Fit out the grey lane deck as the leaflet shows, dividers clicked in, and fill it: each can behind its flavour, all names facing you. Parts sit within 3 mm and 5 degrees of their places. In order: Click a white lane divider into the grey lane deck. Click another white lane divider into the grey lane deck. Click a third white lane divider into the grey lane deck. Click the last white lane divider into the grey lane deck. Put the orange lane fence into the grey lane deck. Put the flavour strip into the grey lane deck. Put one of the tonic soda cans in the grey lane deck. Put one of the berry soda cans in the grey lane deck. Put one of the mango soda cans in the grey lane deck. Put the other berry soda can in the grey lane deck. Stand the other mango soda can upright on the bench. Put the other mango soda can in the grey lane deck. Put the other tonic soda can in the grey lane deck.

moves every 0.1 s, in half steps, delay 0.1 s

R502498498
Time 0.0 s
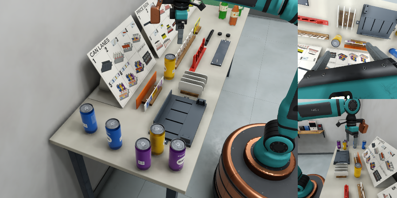C542 R532647513500600500499500400110

R502498498 E490490
E468467
E442440
E428424
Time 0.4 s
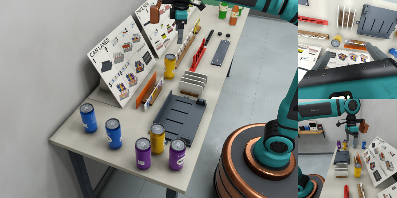C542 R531647513500600500499500400110

E434431
E457455
hold
hold
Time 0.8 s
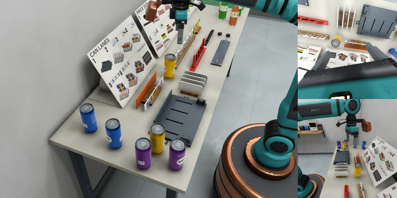C542 R531647513500600500499500400110

hold
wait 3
E500504
E502523
E505554
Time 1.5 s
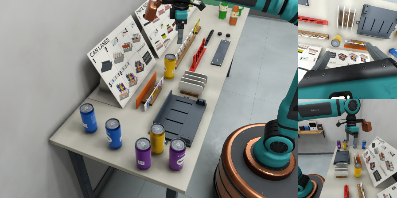C542 R532647513500600500499500400110

E509589
E512615
E513627
E512621
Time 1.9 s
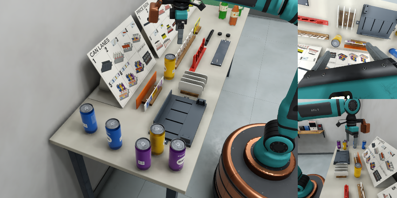C542 R532647513500600500499500400110

E510598
E506562
hold
hold
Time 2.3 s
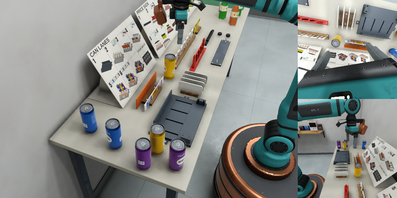C542 R532647513500600500499500400110

hold
hold
hold
hold
R516512488500502506460
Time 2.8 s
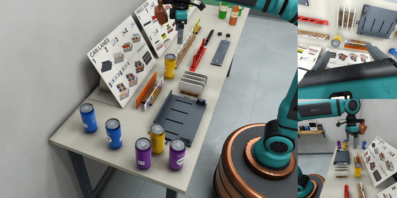C542 R531647513500600500499500400110

R532528476500506512460
R546546464502510522460
R547560459503514530460
R543568462503516536460
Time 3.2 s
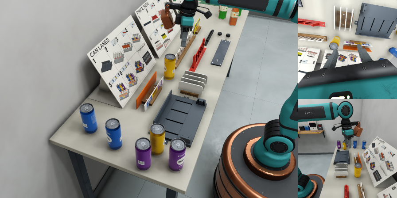C542 R537654509491600501495500400050

R534568470502518538500
R526566478505518538500
R522566481506518535500
R518566485508518537500
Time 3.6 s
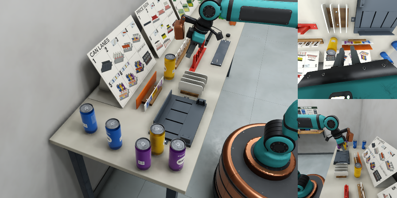C542 R543667503468595506484500401020

R514568487507518537500
R512572491508518537500
R509578494511518536500
R507588496512518536500
